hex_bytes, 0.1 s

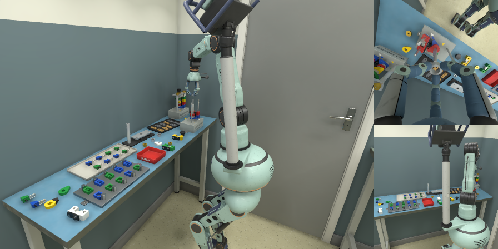R 56 339 1472, 0 100 0, -46 0 -89, 20, tips 0 -18 146, 16 9 146, -16 9 146. Base. Camera 597, 1 36 93, 100 -3 0

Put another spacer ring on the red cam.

80280380D800800800F58800800800800800800800800800800800800
